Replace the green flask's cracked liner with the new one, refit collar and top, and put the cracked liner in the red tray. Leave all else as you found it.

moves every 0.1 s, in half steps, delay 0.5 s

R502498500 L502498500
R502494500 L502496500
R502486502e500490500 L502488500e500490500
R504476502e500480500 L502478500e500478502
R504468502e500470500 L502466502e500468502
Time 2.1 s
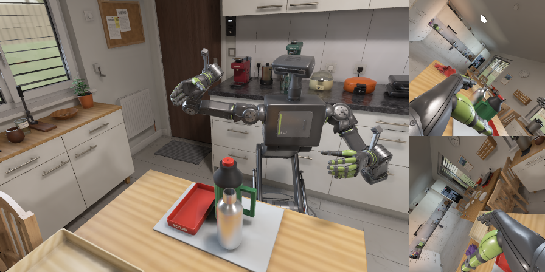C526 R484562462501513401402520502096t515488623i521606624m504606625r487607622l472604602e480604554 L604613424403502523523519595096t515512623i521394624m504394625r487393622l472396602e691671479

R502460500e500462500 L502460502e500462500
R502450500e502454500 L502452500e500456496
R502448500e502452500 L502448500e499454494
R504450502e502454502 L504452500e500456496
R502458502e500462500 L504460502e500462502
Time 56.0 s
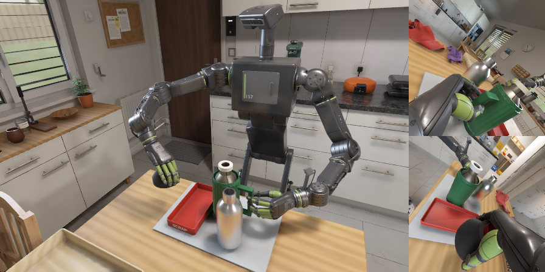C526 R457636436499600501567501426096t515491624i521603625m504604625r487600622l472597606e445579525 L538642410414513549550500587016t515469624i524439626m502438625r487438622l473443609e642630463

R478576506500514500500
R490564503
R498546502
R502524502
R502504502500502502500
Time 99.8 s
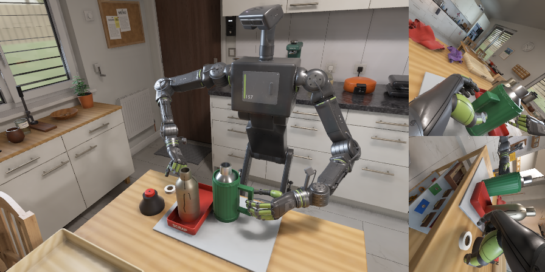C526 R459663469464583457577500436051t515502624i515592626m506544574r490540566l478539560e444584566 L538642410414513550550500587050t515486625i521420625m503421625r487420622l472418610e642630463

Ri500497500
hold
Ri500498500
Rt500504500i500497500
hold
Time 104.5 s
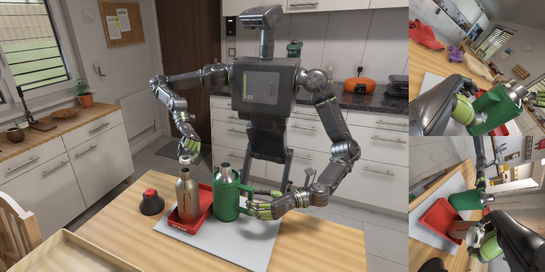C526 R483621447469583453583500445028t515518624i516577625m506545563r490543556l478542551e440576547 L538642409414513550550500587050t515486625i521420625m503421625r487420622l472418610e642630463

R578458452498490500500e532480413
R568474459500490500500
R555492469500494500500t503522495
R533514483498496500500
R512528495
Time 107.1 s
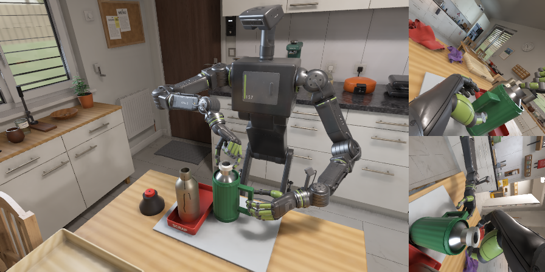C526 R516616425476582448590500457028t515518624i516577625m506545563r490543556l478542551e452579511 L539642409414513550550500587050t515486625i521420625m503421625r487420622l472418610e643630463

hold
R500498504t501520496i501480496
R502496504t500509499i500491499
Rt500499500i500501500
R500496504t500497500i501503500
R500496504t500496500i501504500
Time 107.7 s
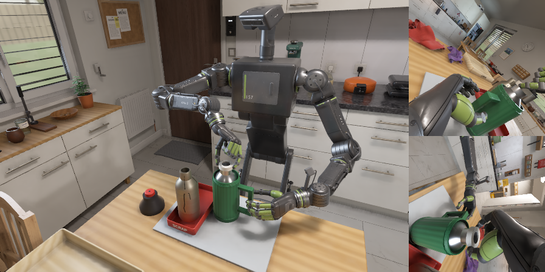C526 R516616425476582448590500457028t516518624i516577625m506545563r490543556l478542551e452579511 L539642409414513550550500587050t515486625i521420625m503421625r487420622l472418610e643630463

Rt500486500i500513500m500499504r500499502l500499501
Ri500511500m500499506r500498506l501498505
Rt500491500i500507500m500500506r500498504l500499503
Ri500501500m500500506r500497505l501499506
Rm500500506r500498504
R498496502i499500500l501499504
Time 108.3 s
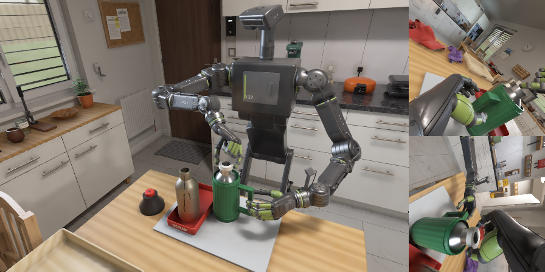C526 R516615425476582448590500457034t515514624i516581625m506545563r490543556l478542551e452579511 L539642409414513550550500587050t515486625i521420625m503421625r487420622l472418610e643630463

Rr500500502
Rr500500502
Rr500501501l500500501
Rr500501501
hold
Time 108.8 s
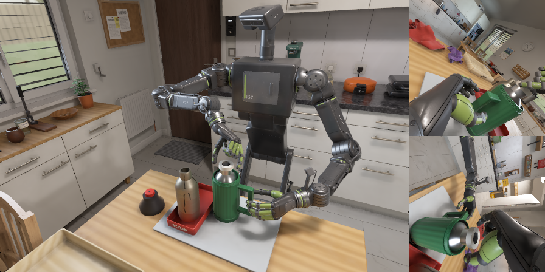C526 R517615425476582448590500457049t515503624i516590626m506544573r490539563l479540558e452579511 L539642409414513550550500587050t515486625i521420625m503421625r487420622l472418610e643630463

R501488510t500488499i501512499
R504468522502502500500t500485498i501515498
R493452529504506498500
R466446527507512493500t500494499i500505499
R436450522511518487500
R415456514515522485500
R402464509517526484500
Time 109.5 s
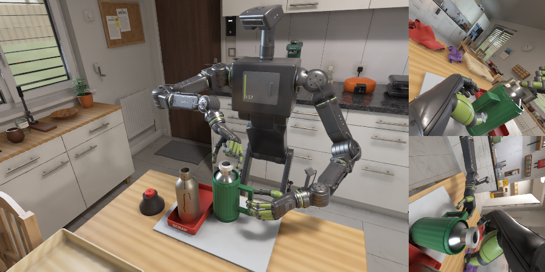C526 R516614426476582449590500457058t515497624i515597625m506544574r490540566l479539560e451577511 L539642409414513550550500587050t515486625i521420625m503421625r487420622l472418610e643630463

R400472507517526484500
R400486507517526484500
R400502507515526485500e488498539
R402524509515526485500e491506533
R410546508515524485500e494512525
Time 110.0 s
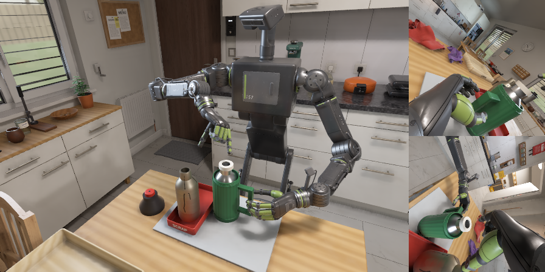C526 R501601432477589461582496443072t515488623i515606624m506544574r490540566l479539560e445571522 L539642409414513550550500587050t515486625i521420625m503421625r487420622l472418610e643630463

R420562506513520487500
R428568505511518489500
R432574506511518491500
R434576506511518491500
R434578506509518491500
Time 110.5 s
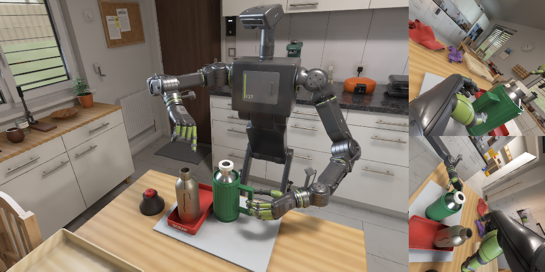C526 R474603435484597480565495424071t515488623i515605624m506544574r490540566l479539560e442571532 L538642409414513550550500587050t515486625i521420625m503421625r487420622l472418610e643630463

R436578506509518489500
R440576504509516491500
R448576503507514493500
R464568503506510495500e510524483
R484554503504504498500e509518485
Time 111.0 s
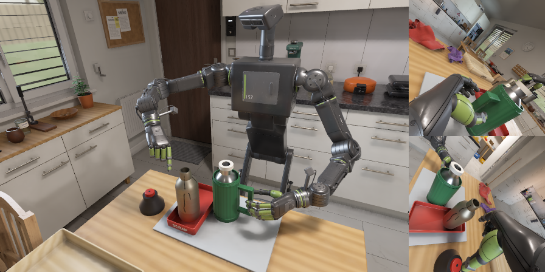C526 R454623436493599493550497414071t515488623i515605624m506544574r490540566l479539560e442579534 L538642409414513550550500587050t515486625i521420625m503421625r487420622l472418610e643630463

R498534502e505510489
R502514502e504508496
Re502502498
hold
hold
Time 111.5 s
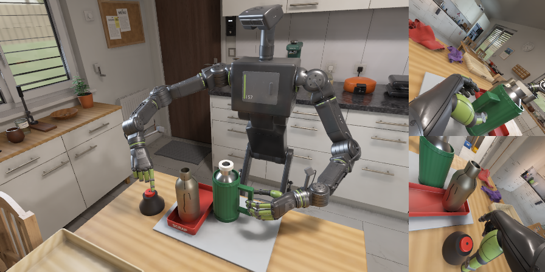C526 R441644437500600501539501408071t515488623i515605624m506544574r490540566l479539560e445586531 L538642409414513550550500587050t515486625i521420625m503421625r487420622l472418610e643630463

Rt500499500i500502499m500500501
Rt500493497i501508496m499504512r499500506l500499501
Rt500485492i503518490m498527535r498509529l501500515
Rt502481487i505524484m497564538r494543548l497520540
Rt501483487i505514489m499579521r494580536l492562539
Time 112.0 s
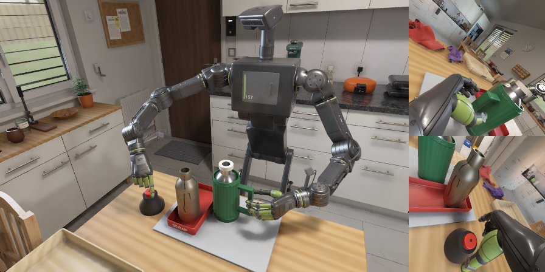C526 R441648437500600501539501408071t515488623i515605624m506544574r490540566l479539560e445586530 L538642410414513550550500587050t515486625i521420625m503421625r487420622l472418610e643630463

Rt499489491i503508492m500559502r499575514l489583510
Rt496495495r502547494l492564489
Rm500511495l498532480
Ri500501499r501511494
R500510504t500500499l501505494 Lt500495500i500505500m501505500r500505500l500504500
R500532504t502500500 L500498502
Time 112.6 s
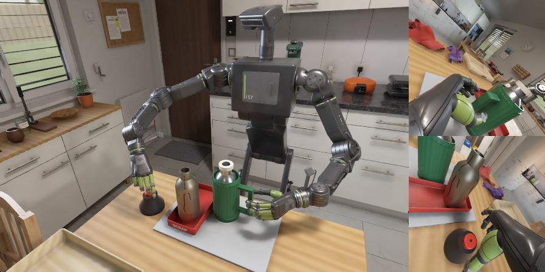C526 R441648437500600501539501408096t517467610i521627609m504612615r484595616l473574606e445586530 L538642410414513550550500587050t515486625i521420625m503421625r487420622l472418610e643630463

R500550504t502507507i500488510m500488510r500489509l503490510 L500498504500498500500t500498500i500501500m500501500l500504500
R498560504t502512510m500488510r500488510l503490510 L500498504t500492499i500503500m500502500
R498560504i500488510m500488510r500488509l502491510 Lt500499500i500501500m500501500
R502554504t500508505m500495504l500497503 L500498502
R502548504t500501501i500498501m500499500l500498502 L498498504500498500500
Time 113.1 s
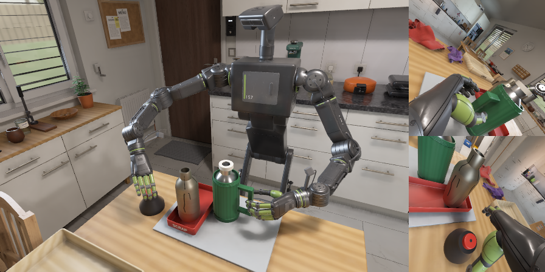C526 R440650438500600501539501408096t513464606i521630607m504630608r487630605l469625584e446588530 L538642410414513550550500587046t515484625i521423625m504423625r487422622l472420610e643630463

R502542502t500506502i500493502m500496500l500499501
R500528502t500497498i500499500m500499500
Rt500499500i500501500
Rt500502501i500502499
Rt500512505i500494502m500497501r500495504l500495504 Lt500495500i500505500m500505500r500505500l500504500
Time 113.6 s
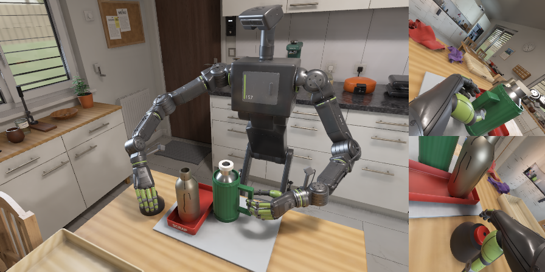C526 R440666438500600501539501408096t515476617i521617618m504617619r488617615l472615594e449596527 L538642410414513549549500587039t515480625i521426625m504426625r487425622l472423610e643630463

Rt500503502i500496503m500496503r500496503
R502498502t500502502i500499502r500495503 Lt500495500i500505500m500505500r500505500
Ri500500501m500497503r500494503l500496503 Lt500495500i500505500m500505500r500505500l500505500
R502498502500500498500t500503501i500495503m500496503l500493504 Lt500495500i500505500m500505500r500505500
Rt500506503i500494504m500495503r500495502l500494504 Lt500495500i500505500m500505500r500505500l500505500
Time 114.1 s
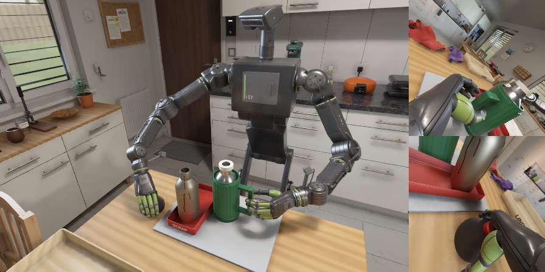C526 R440671439500600501539501408096t515478618i521615618m504616619r488617615l472614595e451598526 L538642410413513548548499587040t515480625i521426625m504426625r487425622l472423610e643630463

Ri500494503m500494502r500495501 Lt500495500i500506500m500505500r500506500l501506500
Ri500493502m500494501 Lt500499500i500506500m500505500r500505500l501506500
Rt500505502i500499501m500495501r500494501l501498501 Li500506500m500501500r500506500l500506500
Rt500501500m500494500r500494500l501497502 Lt501491498i500503499m500502499r500502499l500506500
Ri500503499m500494500 Lt502476492i500508496m500504497r501503499
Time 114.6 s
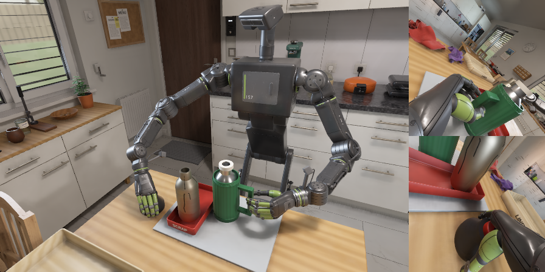C526 R440671439501600501539500408096t515484621i521610622m504610624r488609621l472605602e451598526 L538642410413513548548499587023t515473625i521434626m504435625r487434622l472430610e643630463

Rt500510503i500496501m500497500r500499500 Lt504465485i499514494m500508496r501504498
Rt500526506i500490503m500494501r500501500 Lt504465484i499516493m500509496
Rt501539505i499483504m500490501r500499501 Lt504466485i499517493
Ri499483504m500488501r500494501 Lt504467486
Rt500536503i499479505m500484501r500492501l499500500
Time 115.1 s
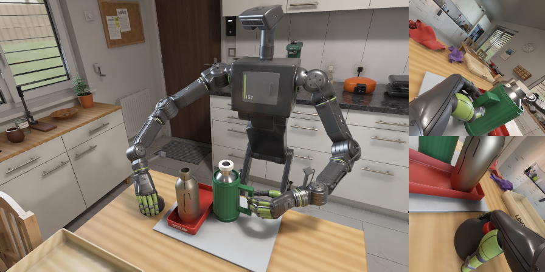C526 R440671439501600501539500408096t515486622i521606624m504604625r488600622l472601604e451598526 L538642410413513548548499587019t515472625i521439626m504438625r487439622l472439610e643630463

hold
Rm501484501r501493501
hold
R500494502
R500472502
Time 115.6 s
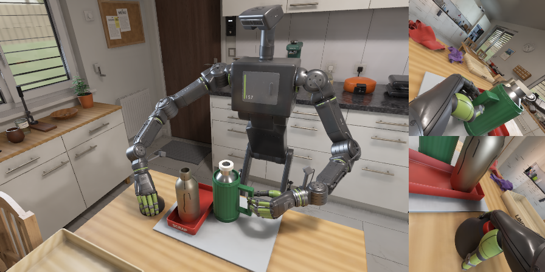C526 R440671439501600501539501408096t516492624i521606624m504605625r487601622l473598605e451598526 L538642410413513548548500587016t515469624i520438625m504438625r487438622l473441610e643630463

R502444500e483468512
R502420500e477456514
R502410502
R502406502t498537503i499481504m501486500
R502406502
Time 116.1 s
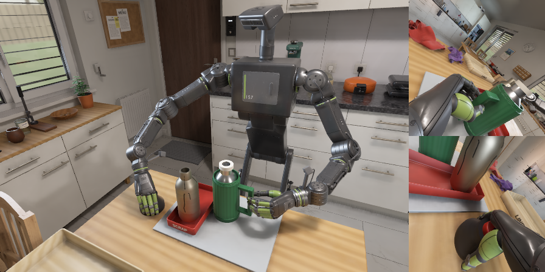C526 R440670439501600501539500408096t516490624i521605625m504603625r487599622l472597606e450597527 L538642410413513548548500587016t515469624i520438625m504438625r487438622l473441610e643630463

R506406499500498500500
R512408499500494500500
R522412498500488500500e493462493
R532414495500482500500
R544420494500474500500
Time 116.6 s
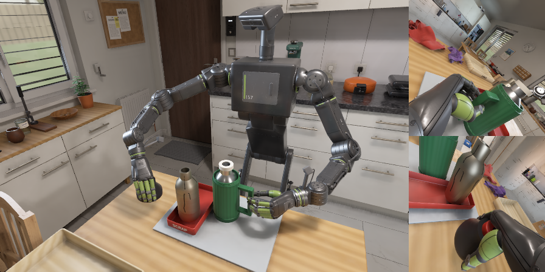C526 R440648439501600501539500408096t515490624i521605625m504603625r487599622l472597606e445586532 L538642410413513548549500587016t515469624i520438625m504438625r487438622l473441610e643630463

R555430491500468500500
R559442490500464500500
R563452490500462500500
R563464490500462500500
R563472490500462500500
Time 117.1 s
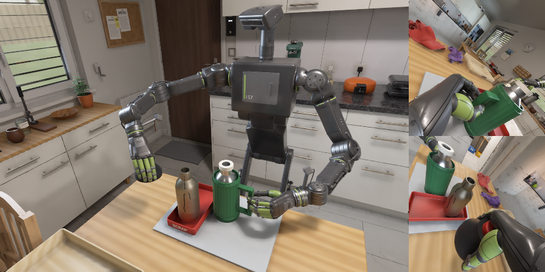C526 R445624437500600501549500413096t514490624i521604625m504603625r487599622l472597606e443577530 L538642410413513548549500587016t515469624i520438625m504438625r487438622l473441610e643630463

R563480490502462500500
R563482490502462500500
R563484490500462498500e522488456
R561486490500464498500e524488456
R561486490500464500500
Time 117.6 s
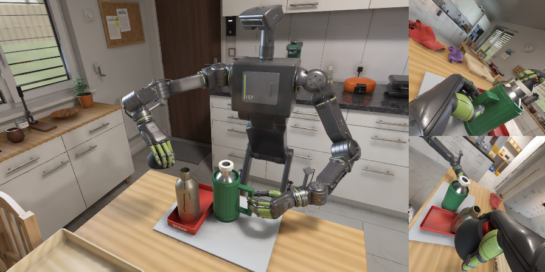C526 R462612434500600500576500435096t514490624i521604625m504603625r487599622l472597606e446574520 L538642410413513548549500587016t515469624i520438625m504438625r487438622l473441610e643630463

R563486490500462500500t500536503i498482504
R563486490500462500500
R563486490500464500500
R562486492500464500500
R562486492500462500500
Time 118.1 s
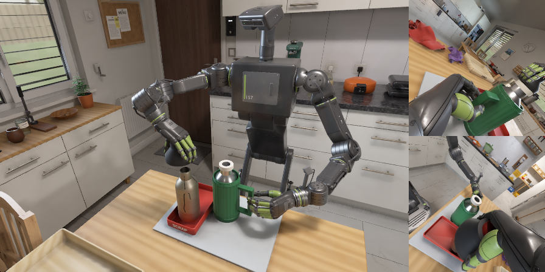C526 R479608431500600501594500466096t514490624i521604625m504603625r487599622l472597606e452572507 L538642410413513548549500587016t515469624i520438625m504438625r487438622l473441610e643630463

R561486490500462500500
R563486490500462500500
R562488492500464500500
R560496492500464500500e558482458
R546518496500472500500
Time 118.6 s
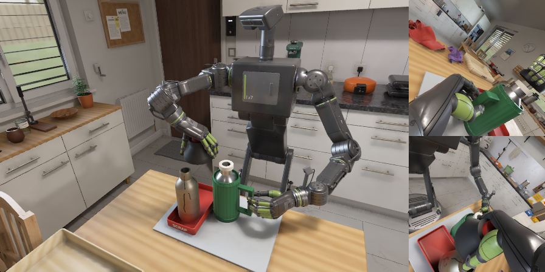C526 R496604428500600501600500502096t514490624i521605625m504603625r487599622l472597606e463570494 L538642410413513548549500587016t515469624i520438625m504438625r487438622l473441610e643630463

R530536497500482500500
R514550501500490500500 Lt503468486i500517494r500506497
R502552502
R498550504
R498542504
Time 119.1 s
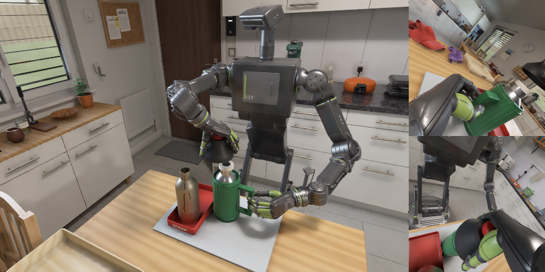C526 R512603425500600501593500536096t514490624i521605625m504603625r487599622l472597606e478567483 L538642410413513548549500587016t515469624i520438625m504438625r487438622l473441610e643630463

R498524504
hold
hold
hold
hold
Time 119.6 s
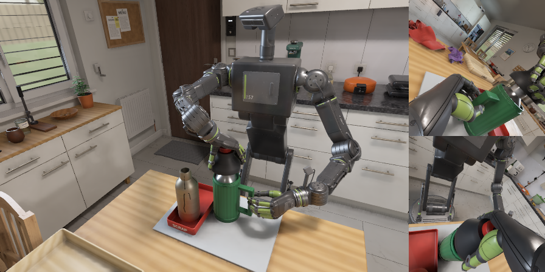C526 R515617424500600501591500542096t514490624i521605625m504603625r487599622l472597606e480574482 L538642410413513548548500587016t515469624i521438625m504438625r487438621l473441610e643630463

R500498502
R500502502
R502506504502500500500
R502508504
R502508504502500500500
R502508504
R502508504
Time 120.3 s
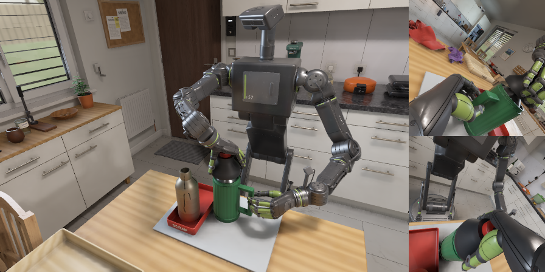C526 R515619424500600501591500542096t514490624i521605625m504603625r487599622l472597606e480575482 L538642410413513548548500587016t515469624i521438625m504438625r487438621l473441610e643630464

R500508504
R498508504
R498508504t500535504i497482504m502486501r502494501
R498508504
R500508504
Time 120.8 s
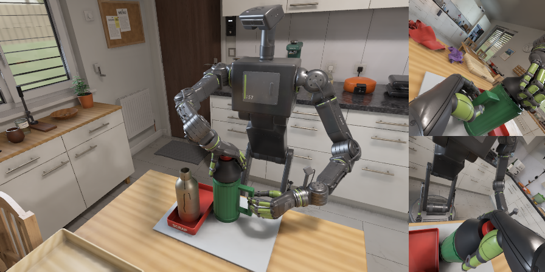C526 R516622424500600503591499542096t514490624i521605625m504603625r487599622l472597606e481577481 L538642410413513548548500587016t515469624i521438625m504438625r487438621l473441610e643630464

R500506504
R498498504 L498498502500500500500
hold
hold
hold
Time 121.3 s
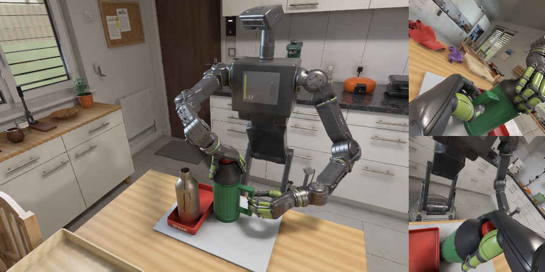C526 R516625424500600503591499542096t514489623i520604625m504603626r488599622l472597606e481578482 L538642410413513548549500587016t515469624i521438625m504438625r487438621l473441610e643630464

hold
hold
R500498504498504500500
R501500506496512500500
R501500506496522500500
R500500504498534500500
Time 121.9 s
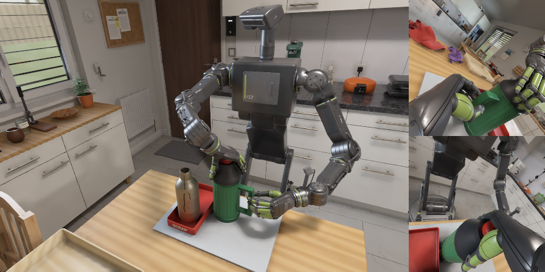C526 R516625424500600503591499542096t515489623i520604625m504603626r488599622l472597606e481578482 L538642410413513548549500587016t515469624i521438625m504438625r487438621l473441610e643631464

R500500504498548502500
R500500504498562502500
R500500502498580502500e439508554
R500500502500596502500
R500500502500596500500
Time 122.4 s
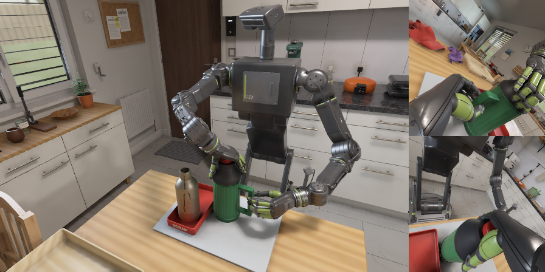C526 R516625425500600502596499527096t514489623i520604625m504603626r488599622l472597606e476580486 L538642410413513548549500587016t515469624i521438625m504438625r487437621l473441610e643631464

R502500502498590502500
R502500500500586502500
R502500500500586502500t501535504i498483504m501487500r501495501e487498515
R502500500500586502500
R502500500502590500500
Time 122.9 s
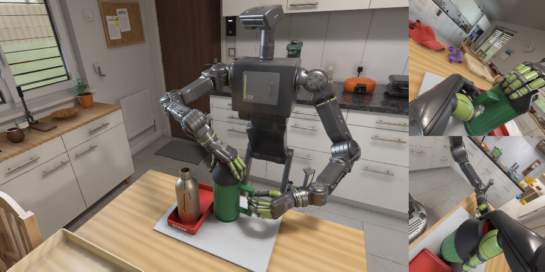C526 R517625425501600502588500453096t514489623i520604625m504603626r488599622l472597606e460583500 L538642410413513548549500587016t515469624i521438625m504438625r487437621l473441610e643631464

R502500498502594500500
R500500498502600502500
R500500498502602502500
R500500498502604500500e565508440
R498500498502604500500e572498437
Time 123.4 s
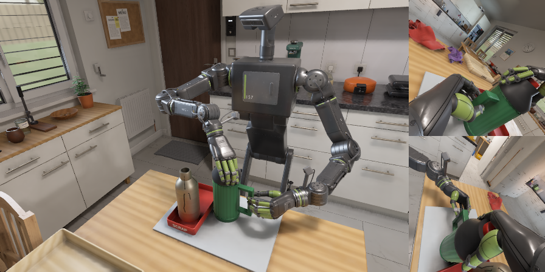C526 R517625424501600501526500403096t514490624i521605625m504603626r488599622l472597606e457582503 L538642410413513548549500587016t515469624i521438625m504438625r487437621l473441610e643631463

R498500500504604502500e576474435
R498500500504600500500e571446439
R498500500502584500500e558446454
R498500502504562500500t501526504i499488503m500490500r500497500e547460467
R498500504504538500500t501509502i500496501m500497500r500499500l500501500e530476481 L500498504
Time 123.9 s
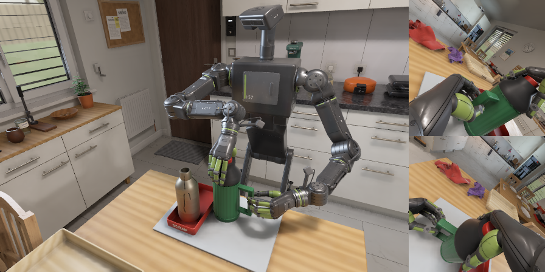C526 R517625423502600499436500423096t514489623i521604625m504603626r488599622l472597606e471584490 L538642410413513548549500587016t515469624i521438625m504438625r487437621l473441610e643631463

R500500504502518498500t500499500i500501500m500501500r500501500
R500498502502508498500t500497499i500503499m500504500r501503500l500503499e508486495
Rt501496498i500506497m500506499r500506500l500504498e506480495
R500498502502480498500t501489493i500512493m500512494r500514495l500513492e488466503
R500498504500450498500t501490494i500512493r500512495
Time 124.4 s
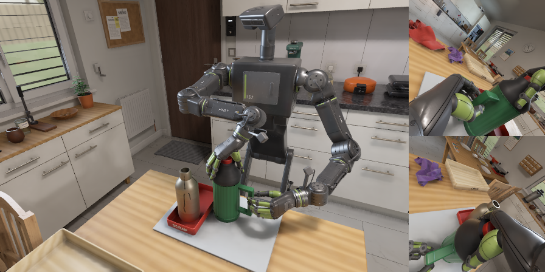C526 R516625423500600499402500480096t514489623i521605624m504603626r487599622l472597606e485573479 L538642410413513548549500587016t515469624i521438625m504437625r487437621l473441610e643631463

R501498506500426500500t501495497i500508495m500506496r500510495e446472527
R501498506500410500500i500503497l500504497
R500496504500404500500t498502501i500501498l500503498
R500496504500402498500t498500500i501502498
R501496506500404498500t501500500i501503497
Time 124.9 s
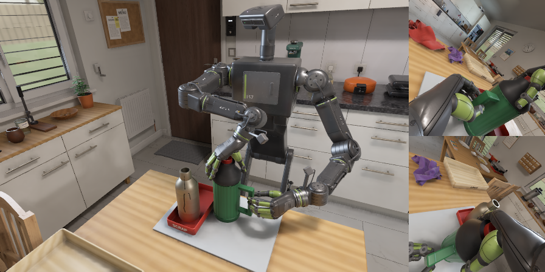C526 R517625423501600500406501467096t515478618i521612621m504614621r487611619l472608600e482567480 L538642410413513548549500587016t515469624i521438625m504438625r487437621l473441610e643630464

R501498506500404500500t502500500i501504497
R501498506500408500500i500504497 Li499518493m501510496r501505498
R498498504498414498500i500504497e467496537 Le498500500
R498496502498420498500i500504497
R496496502500426498500i500504497
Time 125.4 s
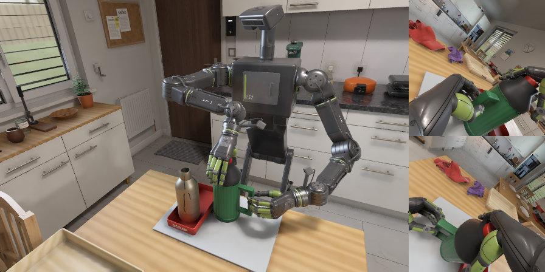C526 R517625424501600501468502405096t514478618i521611622m504615620r487615617l472612597e464564493 L538642410413513548549500587016t515469624i521438625m504438625r487437621l473441610e643631464

R496498504500430498500i500504497
R498498504500430500500i500504497
R498498502500432500500i500504497e511548489
R498500504500428500500i500504497e522562478
R496500504500416500500i500504497
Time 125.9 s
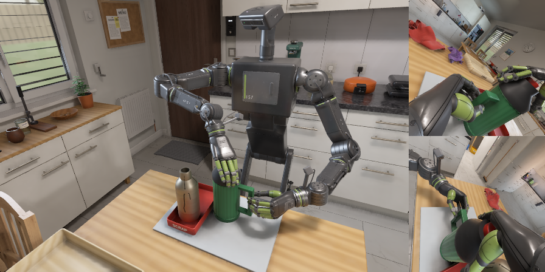C526 R517625424500600502546501411096t515479618i521612622m504615620r487616617l472612597e456564502 L538642410413513548549500587016t515469624i521438625m504438625r487437621l473441610e643631464

R498498504500406500500i501504497
R498498502498402500500i501504497
R498498502498404500500t500506503i500490503m500493504r500493504l500490507
R498498502500420500500t500512506m500488505r500488505
R498498504500440500500t500512506i500492503m500488505r500488504l500491506
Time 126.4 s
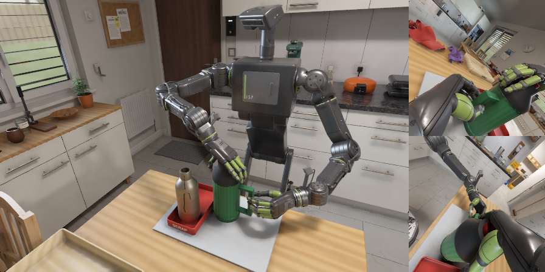C526 R516625425500600502592501462096t515479618i521612622m504615620r487616617l472612597e460575498 L538642410413513548549500587016t515469624i521438625m504438625r487437621l473441610e643631464

R494500505500466502500t500511504i501502500m500489502r500489502
Rt500505500i501496501m500502499r500496500l500498501
Rt500517502i500487503m500501499r500499500
Rt500530503i500479504m501496500
R498500502498506502500t501531503i500479504
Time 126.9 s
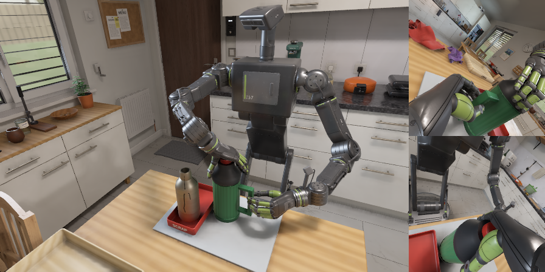C526 R516625425501600501592499538096t515485622i520603625m504605625r487605621l472603603e478576483 L538642410413513548549500587016t515469624i521438625m504438625r487437621l473441610e643631464

R498500502498528502500t501533504i500477504m500493502r500498500l500498501e471498517
R498502502498554502500t503534504
R498502502498578504500
R500502502498592504500i498478503e427504561
R500504502498598502500
